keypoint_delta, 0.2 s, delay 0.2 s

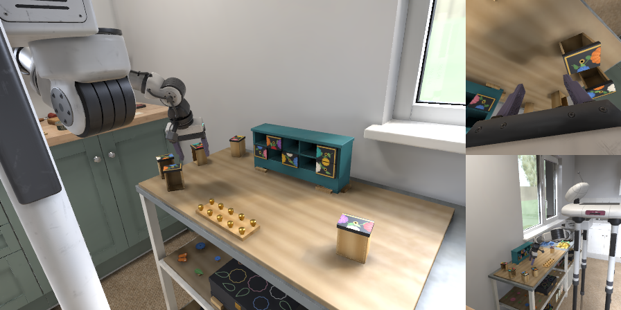R -152 300 804, 10 95 29, -99 10 3, 76. Base. Camera 427, -3 36 93, 100 8 0

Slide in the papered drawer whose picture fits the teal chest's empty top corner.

R441498502468516492469498456 B500500500
